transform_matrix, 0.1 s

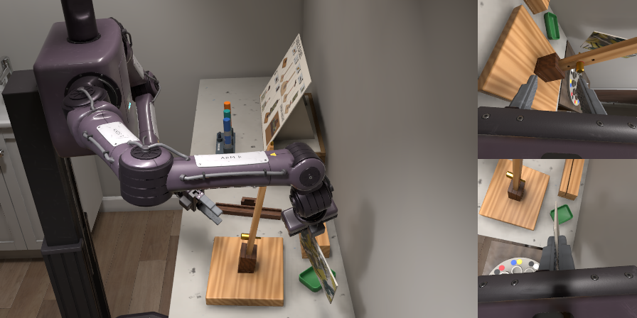R 531 -368 328, 12 53 -84, 96 16 24, 3. L 339 -59 139, 65 -65 -39, 2 -50 87, 58. Base. Camera 287 -1319 1161, 8 83 -55, 99 -12 -4
right matrix: -0.257 0.958 0.124 0.531 0.834 0.156 0.529 -0.368 0.488 0.239 -0.839 0.328; gripper: 0.003
left matrix: 0.761 0.019 0.649 0.339 0.569 -0.500 -0.652 -0.059 0.312 0.866 -0.391 0.139; gripper: 0.058
base: 0.000 0.000 0.000

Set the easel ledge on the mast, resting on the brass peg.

right matrix: -0.258 0.958 0.125 0.531 0.834 0.155 0.530 -0.368 0.488 0.241 -0.839 0.328; gripper: 0.000
left matrix: 0.761 -0.077 0.644 0.349 0.425 -0.692 -0.584 -0.015 0.490 0.718 -0.494 0.130
